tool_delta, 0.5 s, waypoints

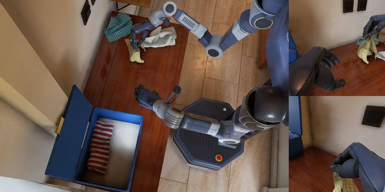R -21 1061 686, -24 78 -58, -96 -30 -1, 0, tips 15 43 124, 21 51 126, 5 49 127, -12 47 122, -28 49 109. L 40 1081 465, 3 80 61, 92 21 -32, 44, tips 14 -18 125, 21 -76 125, 4 -76 125, -13 -77 121, -27 -79 110. Base. Camera 1233, 2 93 37, 100 -2 0

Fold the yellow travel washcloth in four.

R546494443498520518500t504531484i498481491m500489494r500500500l500500500 L500500500t500500500i500500500m500500500r500500500l500500500 B500500500
